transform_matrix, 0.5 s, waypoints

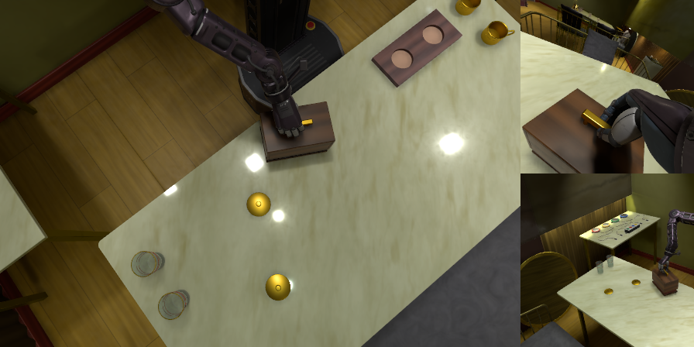R 396 -362 156, 12 24 -96, 92 -39 2, 9, tips 12 29 104, 18 51 105, 4 50 105, -10 49 102, -23 48 92. Base. Camera 580 -621 1043, -15 11 -98, 62 78 -1
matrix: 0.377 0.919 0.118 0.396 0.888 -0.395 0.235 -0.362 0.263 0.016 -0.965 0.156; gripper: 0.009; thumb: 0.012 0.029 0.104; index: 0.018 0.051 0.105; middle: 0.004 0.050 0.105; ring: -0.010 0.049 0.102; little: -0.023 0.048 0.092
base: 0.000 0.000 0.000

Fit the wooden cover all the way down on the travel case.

matrix: 0.375 0.919 0.125 0.395 0.890 -0.394 0.231 -0.362 0.261 0.025 -0.965 0.145; gripper: 0.000; thumb: 0.012 0.044 0.099; index: 0.018 0.042 0.102; middle: 0.003 0.047 0.103; ring: -0.010 0.047 0.102; little: -0.022 0.048 0.092
